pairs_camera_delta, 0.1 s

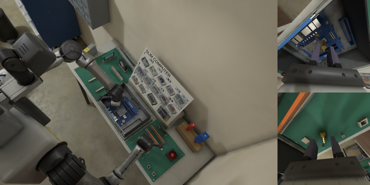R 22 343 1182, -8 44 90, 13 90 -43, 40. L -141 73 1252, -6 44 90, 14 -89 44, 24. Base. Camera 1254, 8 -44 -90

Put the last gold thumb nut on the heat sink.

R: position x=+11 y=+6 z=+15 grip=-4 | L: position x=+0 y=+0 z=+0 rotation rx=+0.0 ry=+0.1 rz=+0.0 | base forward=+0 left=+0 turn_left=+0.0
